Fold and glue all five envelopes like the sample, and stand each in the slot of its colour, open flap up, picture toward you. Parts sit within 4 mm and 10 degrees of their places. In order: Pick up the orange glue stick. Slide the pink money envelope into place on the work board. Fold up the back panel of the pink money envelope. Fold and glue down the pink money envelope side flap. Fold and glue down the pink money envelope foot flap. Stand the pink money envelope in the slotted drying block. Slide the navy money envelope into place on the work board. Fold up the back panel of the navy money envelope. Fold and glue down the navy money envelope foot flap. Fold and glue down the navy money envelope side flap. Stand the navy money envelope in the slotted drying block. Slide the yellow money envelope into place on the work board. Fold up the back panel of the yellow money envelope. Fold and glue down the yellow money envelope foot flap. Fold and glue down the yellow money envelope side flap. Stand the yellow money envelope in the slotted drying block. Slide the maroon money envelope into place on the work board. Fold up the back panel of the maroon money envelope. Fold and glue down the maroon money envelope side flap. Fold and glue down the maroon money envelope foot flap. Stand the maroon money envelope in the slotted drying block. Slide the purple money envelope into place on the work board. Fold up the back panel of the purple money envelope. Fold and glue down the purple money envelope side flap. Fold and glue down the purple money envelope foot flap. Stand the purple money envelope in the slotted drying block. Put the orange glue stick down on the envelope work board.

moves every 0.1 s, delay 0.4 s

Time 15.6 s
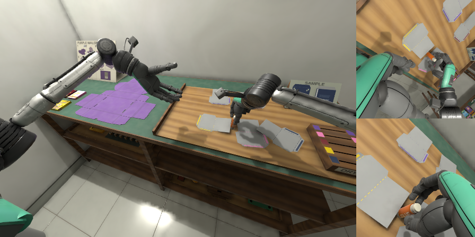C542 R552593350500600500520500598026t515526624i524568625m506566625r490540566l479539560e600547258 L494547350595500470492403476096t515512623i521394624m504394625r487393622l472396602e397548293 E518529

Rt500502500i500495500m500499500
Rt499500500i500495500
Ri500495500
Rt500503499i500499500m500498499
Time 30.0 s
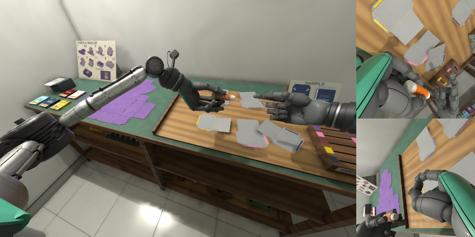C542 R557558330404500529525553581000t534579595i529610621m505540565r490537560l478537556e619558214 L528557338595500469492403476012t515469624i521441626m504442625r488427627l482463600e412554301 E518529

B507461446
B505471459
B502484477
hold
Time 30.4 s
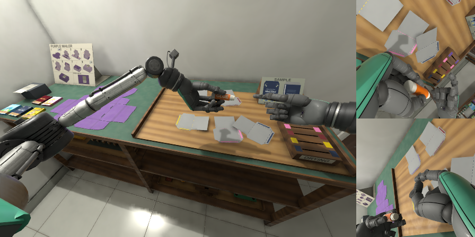C542 R557558330404500529525553581000t533578595i529610621m505540564r490538559l478537555e619558214 L528557338595500469492403476012t515469624i521441626m504442625r488427627l482463600e412554301 E518529

hold
hold
hold
hold
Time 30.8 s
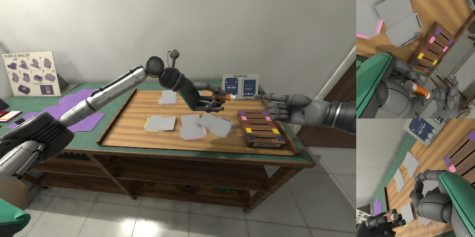C542 R557558330404499529525553581000t533578595i529610621m505540564r490538559l478537555e618558214 L528557338595500469493403476012t515469624i521441626m504442625r488427627l482463600e411554301 E518529

hold
R499499500
hold
hold
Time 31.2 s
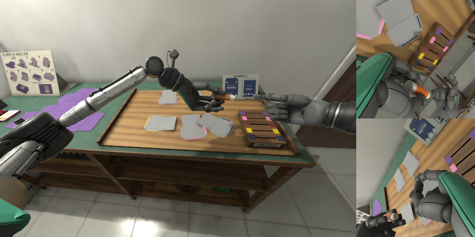C542 R557557330404500529525553581000t533578595i529610621m505540564r490538559l478537555e619558214 L528557338595500470492403476012t515469624i521441626m504442625r488427627l482463600e412554301 E518529

hold
L488502496504507500500r499481500l504506493
R498499500501499499500 L476504492508514500500
R489499503503497494500 L470505491510517500500r499481499
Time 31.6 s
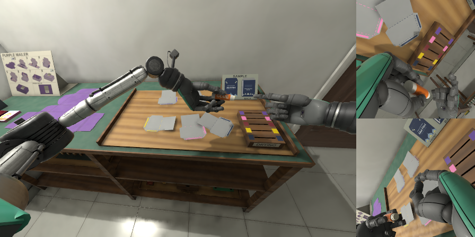C542 R557557330404500529525553581000t533578595i529610621m505540564r490538559l478537555e619558214 L528557338595500469492403476012t515469624i521441626m504442625r488427627l482463600e412554301 E518529

R481500506506494488500 L471505491510517500500r499481496l500503495
R477500508508492485500 L472505491510517500500r498481495l499502496
R476500508509491485500 L472506491510517501500r498481494l499502496
R475500507509491485500 L472505490510517501500
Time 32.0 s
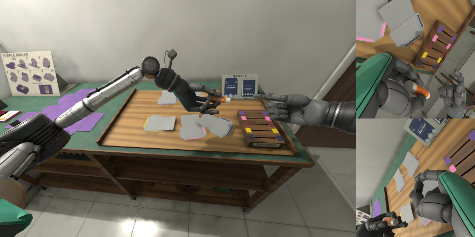C542 R557557330404500529525552582000t533578595i529610621m505540564r490538559l478537555e619558215 L523558336592502460490405471012t515469624i521441626m504442625r488412628l485468595e409555300 E518529

R475500507508492484500 L472504490510517500500
R476499507508492484500 L473505490510517500500
R476499507508492485500 L473505490510517500500
R475500507508492485500 L473504490510517500500
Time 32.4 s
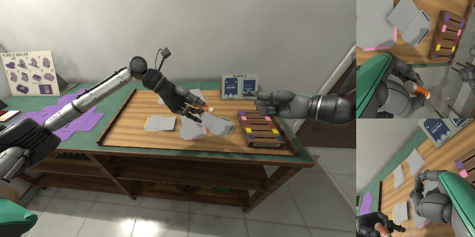C542 R548558333403516519524539589000t533578595i529610621m505540564r490538559l478537555e617560223 L511561331579510440482410461012t515469624i521441626m504442625r486390623l485471589e405555296 E518529

R475500507509492485500 L472504489510517501500
R475499507509492485500e491493523 L472505489510517501500
R475500506508492485500 L473505489510517500500
R475500506508492485500 L473504489510517500500
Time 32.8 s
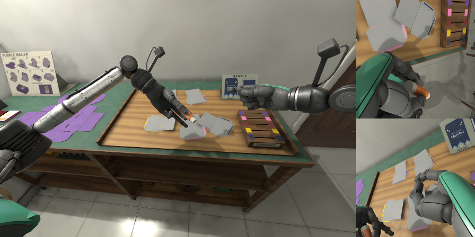C542 R538559336407536511520523595000t533578595i529610621m505540564r490538559l478537555e613561233 L498563327563520425472416454012t515469624i521441626m504442625r485385620l485471589e401554294 E518529

R475500506508492485500 L473504489510517500500e490491493
R475500506508492485500 L473504489510517501500
R474500506509491485500 L473504488510517501500
R473503506509491484500 L473505488510517500500
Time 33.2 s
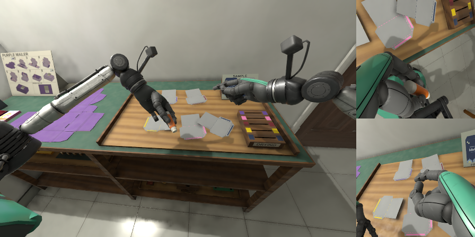C542 R527560339417555506511507599000t533578595i529610621m505540564r490538559l478537555e609558243 L486566322542533416460423450012t515469624i521441626m504442625r485384620l485471589e397552291 E518529

R473505507509492485500 L472505488510517500500
R471510507508492485500 L472504488510517500500
R469515507508492485500 L473504487510517500500
R467521507509492485500e477495520 L473504487510517501500
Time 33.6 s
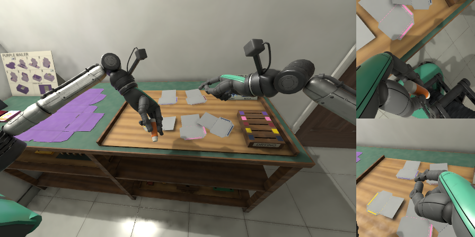C542 R517561341430571503499494600000t533578595i529610621m505540564r490538559l478537555e603555252 L473569317521546413448430451012t515469624i521441626m504442625r485384620l485471589e392549288 E518529

R466526508509492485500 L472505487510517501500
R464531508509492485500 L472505487510517500500
R462535509509492485500 L472504487510516500500
R461538508508492485500 L472504487510516501500
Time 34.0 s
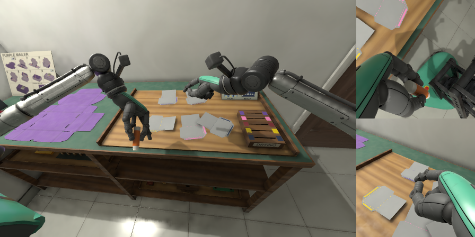C542 R505566345447585505484484597000t533578595i529610621m505540564r490538559l478537555e594553261 L461571312500558419437437455012t515469624i521441626m504442625r485384620l485471589e387546282 E518529

R461538508508492485500 L472504487510517501500
R462539509509492486500e460503513 L472505487510517500500
R465536508509493487500e460502510 L474505487509516500500
R478522505506496492500 L484503491505510500500
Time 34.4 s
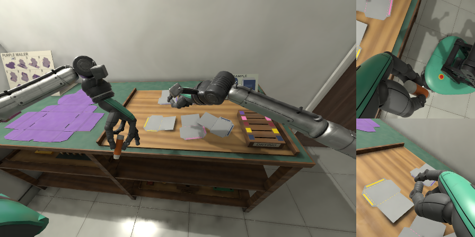C542 R491579349466594511468478592000t533578595i529610621m505540564r490538559l478537555e582553269 L448574307480570431427443463012t515469624i521441626m504442625r485384620l485471589e381539274 E518529

R492508501502498497500 L494500497
hold
hold
R500499500
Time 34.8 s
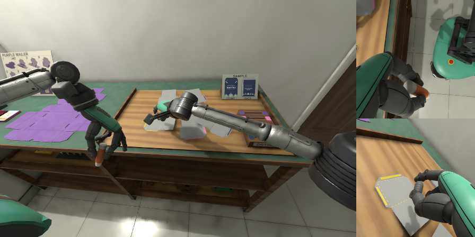C542 R475596353485597519452476585000t533578595i529610621m505540564r490538559l478537555e565554274 L436577302465578448420447474012t515469624i521441626m504442625r485384620l485471589e376529262 E518529

hold
R499499500
R499499500
hold
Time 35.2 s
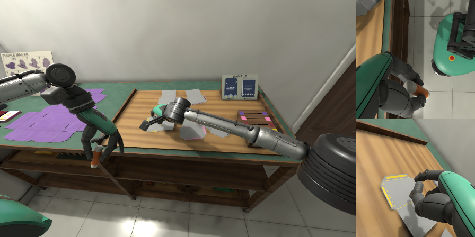C542 R473598353488597521450476583000t533578595i529610621m505540564r490538559l478537555e562555275 L434577301463579450419447476012t515469624i521441626m504442625r485384620l485471589e375527261 E518529

hold
R499512499
R499524499500501500500
R499526500
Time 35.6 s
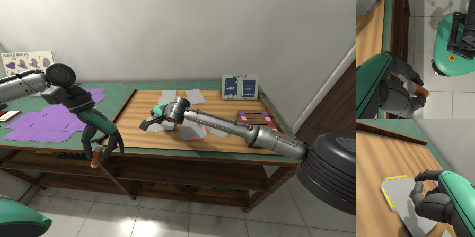C542 R473598353487597521450476583000t533578595i529610621m505540564r490538559l478537555e562555275 L435577301463579450419447476012t515469624i521441626m504442625r485384620l485471589e375527261 E518529

R500519500501500500500
R500515500
R500513500
R500508499
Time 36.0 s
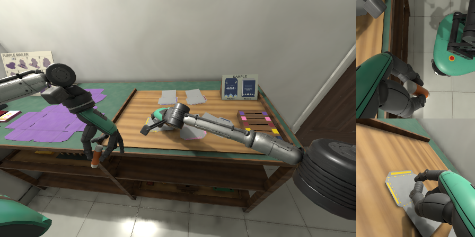C542 R473604353488597520451476584000t533578595i529610621m505540564r490538559l478537555e561557274 L435577301463579450419447476012t515469624i521441626m504442625r485384620l485471589e375528261 E518529

hold
L500500500
Ri500497501
R499502498
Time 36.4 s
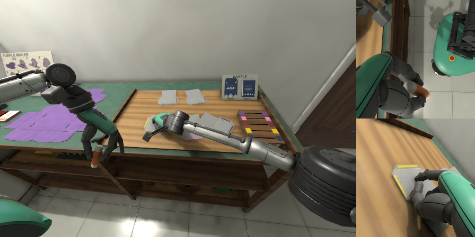C542 R473610353487597521451475583000t533578595i529611621m505540564r490538559l478537555e560561273 L435577301463579450419447476012t515469624i521441626m504442625r485384620l485471589e375528261 E518529

R492502488
R484501477i500496502e498502500
R479501469e497503500
R478501467i500494502
R477502466
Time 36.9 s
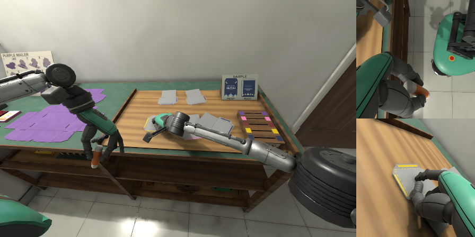C542 R473610353487597522451474583000t533578595i529612620m505540564r490538559l478537555e560562273 L435577301463579450419447476012t515469624i521441626m504442625r485384620l485471589e375528261 E518529

R479502469i501494502
R486502479
R494500491
R498494498i501494502
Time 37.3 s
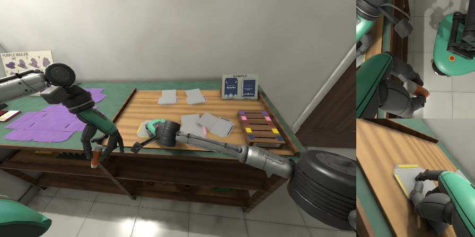C542 R465610342487597522451474583000t533578595i528612621m505540564r490538559l478537555e559563272 L435577301463579450419447476012t515469624i521441626m504442625r485384620l485471589e375527261 E518529

R499485499e500489505
R500477500
R501475500i500503499
R502484500i500504499
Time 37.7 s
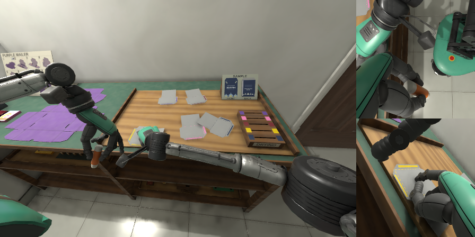C542 R459610334487597522451474583000t533578595i528611621m505540564r490538559l478537555e557566271 L435577301463579450419447476012t515469624i521441626m504442625r485384620l485471589e375527261 E518529

hold
hold
hold
hold
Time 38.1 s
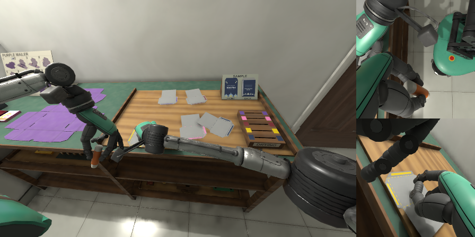C542 R459602334488597521451475584000t533578595i529606623m505540564r490538559l478537555e558562273 L435577301463579450419447476012t515469624i521441626m504442625r485384620l485471589e375527261 E518529

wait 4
R522495500500503500500
R544490500500506500500
R554487501500507500500e544494492
R554487501499506500500e543492490
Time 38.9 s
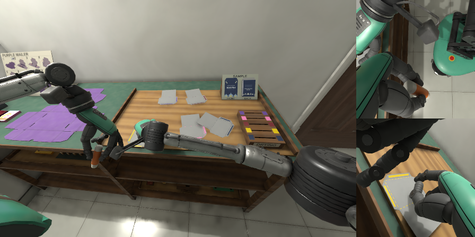C542 R459601334488597521451475584000t533578595i529609622m505540564r490538559l478537555e558561273 L435577301463579450419447476012t515469624i521441626m504442625r485384620l485471589e375527261 E518529

R554489501499506500500e542493486
R554493501500506500500e540495482
R554499501500506500500e539497479
R554505501499505500500e536499477
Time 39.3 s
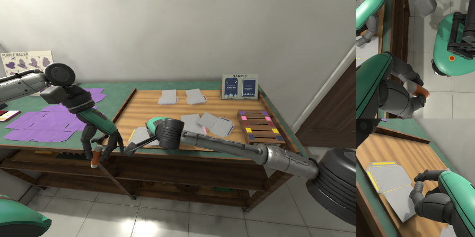C542 R474597334489597522457475587000t533578595i529609622m505540564r490538559l478537555e570560271 L435577301464579450419447476012t515469624i521441626m504442625r485384620l485471589e375527261 E518529

R554510501499505500500e534500475
R549511502500504500500e530500475
R531508501
R511503500500501499500
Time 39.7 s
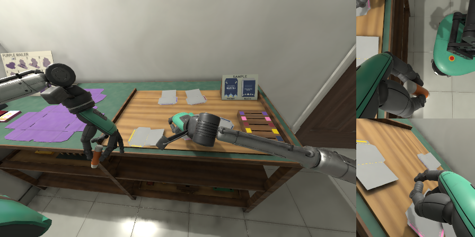C542 R497595335491597523464475590000t533578595i529609622m505540564r490538559l478537555e587558264 L435577301464579450419447475012t515469624i521441626m504442625r485384620l485471589e375527261 E518529

hold
hold
R500499500
hold
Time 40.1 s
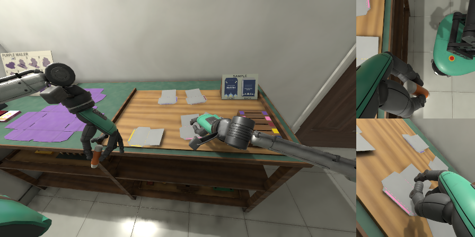C542 R516598335492597524469475592000t533578595i529609622m505540564r490538559l478537555e599558254 L434577301463579450419447476012t515469624i521441626m504442625r485384620l485471589e375527261 E518529

Lr500488493l499499498
Lr499487492l500501495
Lr499488492
Lr499489491l501502494
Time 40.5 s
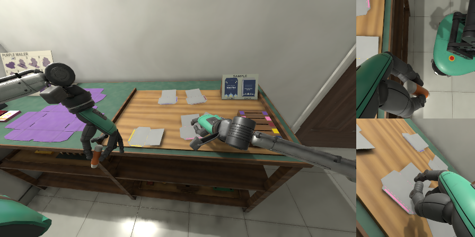C542 R516599335493597523469476592000t533578595i529609622m505540564r490538559l478537555e599558254 L435577301463579450419447476012t515469624i521441626m504442625r485384620l485471589e375527261 E518529

Ll500501495
Ll500501495
Lr500498498l500500495
hold
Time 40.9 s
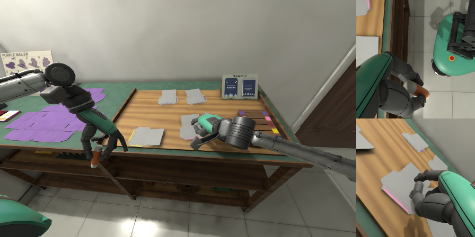C542 R516598335493597523469476592000t533578595i529609622m505540564r490538559l478537555e599558254 L435577301463579450419447476012t515469624i521441626m504442625r485372613l484472584e375527261 E518529

hold
hold
R501511500
R501522501 L501500502501501500500
R501523501 L507502513501507501500
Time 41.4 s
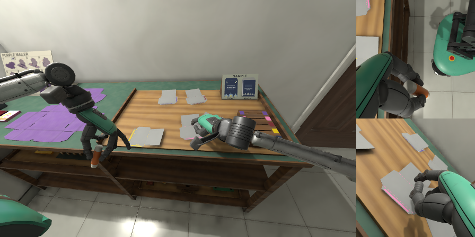C542 R516598335493597523469476592000t533578595i529609622m505540564r490538559l478537555e599558254 L435577301463579450419447476012t515469624i521441626m504442625r484364606l485473576e375527261 E518529

R501518501 L513503524501513502500
R500515500 L516505530501517502500
R500512500 L516505531501517502500
R500506499 L516504531502517503500
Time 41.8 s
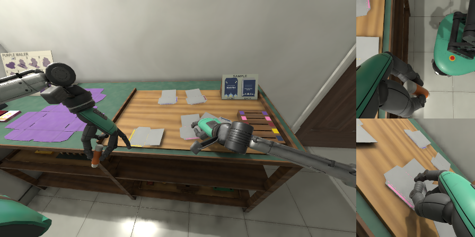C542 R517604335493597523469476592000t533578595i529609622m505540564r490538559l478537555e599561254 L435577302462579452419447476012t515469624i521441626m504442625r484364606l485473576e375528261 E518529

R499503498499500500500 L516504530502517503500e530520535
R490502492497500500500e496498505 L516504530502518502500e529509531
R481500486495500499500 L516504531502518502500e527501527
R476499482494500498500 L515505531502517502500e526495525
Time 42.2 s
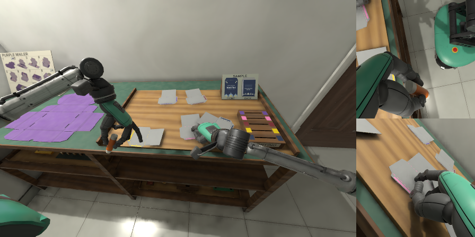C542 R517609336493597524469475592000t533578595i529611621m505540564r490538559l478537555e598564253 L441579315450578463417445495012t515469624i521441626m504442625r484364606l485473576e383543277 E518529

R477499482494500498500i500496501 L514505530502517502500e525491523
R485500488i500495502 L514504530502518502500e525489521
R494500495i501494502 L514503528502516502500e523488518
Ri501494502 L509502518502510501500e514492511
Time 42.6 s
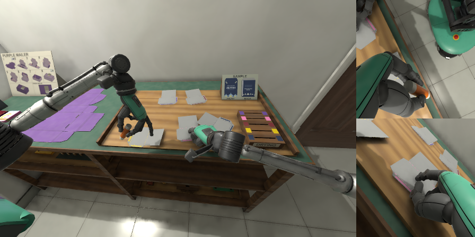C542 R512610332493598521470478593000t533578595i528613620m505540564r490538559l478537555e597564254 L447581329440577479420442515012t515469624i521441626m504442625r484364606l485473576e395549291 E518529

R500502499 L503501506501504500500e504497503
hold
Ri500495502
Ri500495502
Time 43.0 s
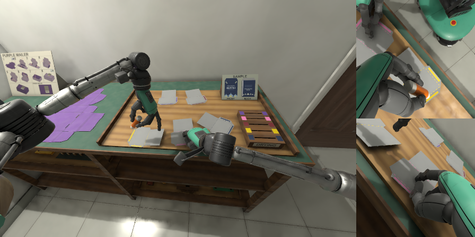C542 R507609328494598517470482593000t533578595i529611621m505540564r490538559l478537555e593564257 L453582342434575495427439532012t515469624i521441626m504442625r484364606l485473576e406544300 E518529

hold
R500496499i500494502 L506499501501497498500
R500487500 L517500503503491495500e502495502
R507479497 L525500504505486492500e502494502
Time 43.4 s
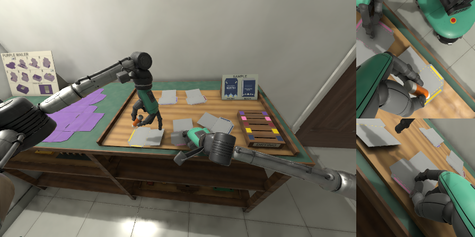C542 R507609328494598517470482593000t533578595i529611621m505540564r490538559l478537555e593564257 L453583343435576496428439533012t515469624i521441626m504442625r484364606l485473576e408543301 E518529

R520476490500501500500i500502500 L527499504505485491500e502498501
R533480483i500504499 L528499503505485490500e502501501
R540488478499501500500i500504499 L528500503505485490500
R543493476499502500500 L528501504506485491500
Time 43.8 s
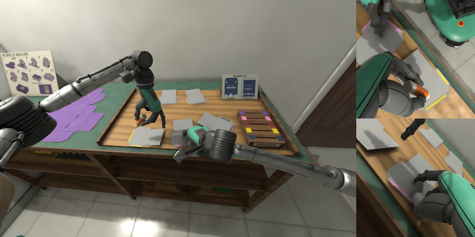C542 R507605328494598517469482594000t533578595i529605623m505540564r490538559l478537555e594563257 L458583343439579493422442525012t515469624i521441626m504442625r484364606l485473576e408542301 E518529

R544495476 L527501504506485491500
R544495476499502500500 L527500503506485490500
R544494476e527482454 L527500503505485490500
R534496481500501500500e519483463 L526500503505486491500
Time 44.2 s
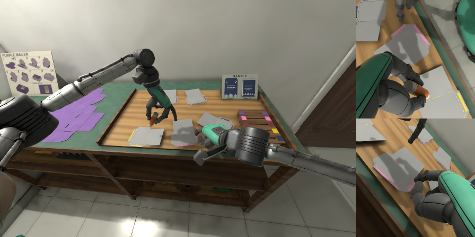C542 R521598320494598517471482594000t533578595i529609622m505540564r490538559l478537555e604558249 L470583345453587487412452502012t515469624i521441626m504442625r484364606l485473576e409542302 E518529

R517498491e508491481 L527501503505486491500
L527501503506485490500
L526501503506485490500
L526501503505485491500
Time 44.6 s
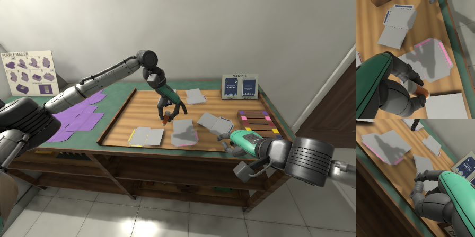C542 R540596310495598517473482595000t533578595i529610622m505540564r490538559l478537555e617553231 L482583346468594485409465479012t515469624i521441626m504442625r484364606l485473576e409544302 E518529

L527501502505485491500
L528501502506485491500
L528501502506485490500
L525507502505487491500
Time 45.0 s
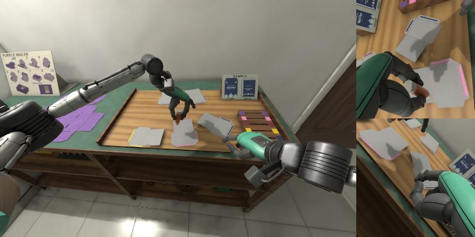C542 R542596309495598517473482595000t533578595i529610622m505540564r490538559l478537555e619551226 L494584348484598488412480457012t515469624i521441626m504442625r484364606l485473576e410546302 E518529

L520519501504489493500
L514521500503492495500
L506512500
hold
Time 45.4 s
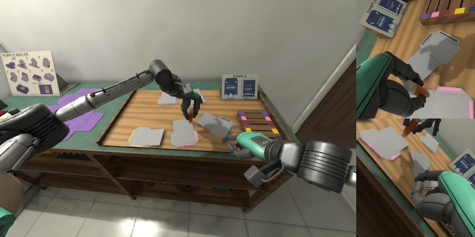C542 R542596309495598517473482595000t533578595i529610622m505540564r490538559l478537555e619551226 L506585349500600493422496437012t515469624i521441626m504442625r484364606l485473576e412549302 E518529

hold
hold
hold
hold
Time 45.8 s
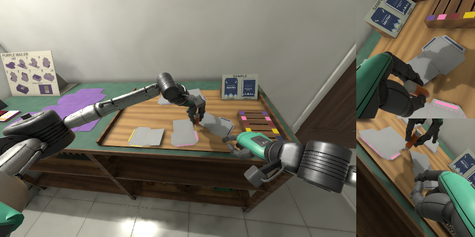C542 R542596309495598517473482595000t533578595i529610622m505540564r490538559l478537555e619551226 L512591350506600497428502430012t515469624i521441626m504442625r484364606l485473576e413553302 E518529

L499500500
hold
L500500500
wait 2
L499500499500493500500
L499502498500486500500
L499503497500482500500
L499503497500482500500
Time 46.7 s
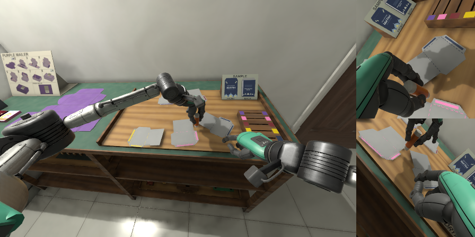C542 R542596309495598517473482595000t533578595i529610622m505540564r490538559l478537555e619551226 L511591350506600497428502430012t515469624i521441626m504442625r484364606l485473576e413553302 E518529

L499503497501482500500
L499503497501483500500
L499502497500483500500
L499502497500482500500
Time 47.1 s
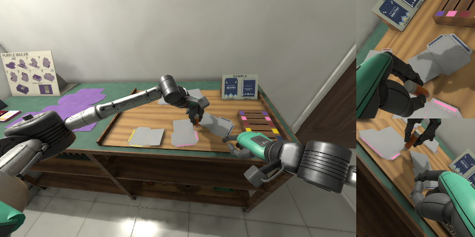C542 R542596309495598517473482595000t533578595i529610622m505540564r490538559l478537555e619551226 L511592349506600498441502419012t515469624i521441626m504442625r484364606l485473576e414554302 E518529

L500503497500482500500
L499504497500484500500
L499507498500490500500
L499510499
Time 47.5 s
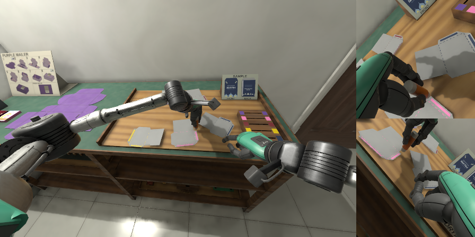C542 R542596309495598517473482595000t533578595i529610622m505540564r490538559l478537555e619551226 L511594348507600500464503407012t515469624i521441626m504442625r484364606l485473576e416556302 E518529

L500507500
hold
L500501500
hold
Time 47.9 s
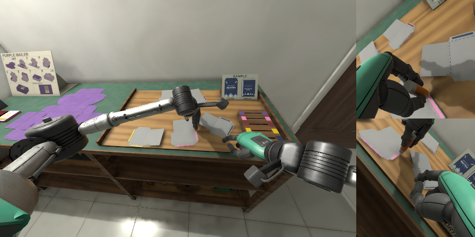C542 R542596309495598517473482595000t533578595i529610622m505540564r490538559l478537555e619551226 L510596347508600502485503401012t515469624i521441626m504442625r484364606l485473576e420558303 E518529

hold
L500502500
L500503500
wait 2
L500503498500502501500
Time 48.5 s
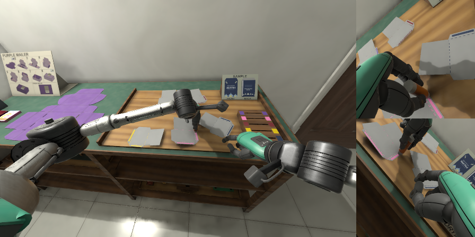C542 R542596309495598517473482595000t533578595i529610622m505540564r490538559l478537555e619551226 L510597348507600502485503401012t515469624i521441626m504443625r484364606l485473576e420559303 E518529

L500503496500503501500e497497500
L500503495499504500500
L500503495499504500500
L500503495499503500500
L500503495500503500500
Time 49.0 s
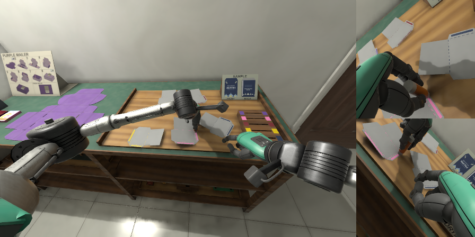C542 R542596309495598517473482595000t533578595i529610622m505540564r490538559l478537555e619551226 L510597347507600502484504401012t515469624i521441626m504442625r484364606l485473576e420559303 E518529

L500503494500504500500
L500503494499504500500
L500503494499504500500
L500503495500504501500
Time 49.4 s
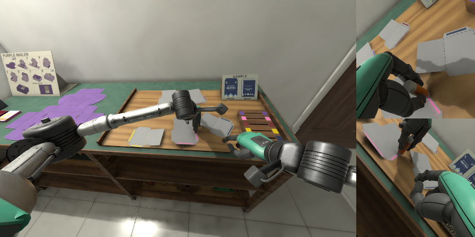C542 R542596309495598517473482595000t533578595i529610622m505540564r490538559l478537555e619551226 L511598346507600502479503402012t515469624i521441626m504442625r484364606l485473576e418558303 E518529

L500503494500504501500
L500503494499504500500
L499503494499504500500
L499503495499503500500
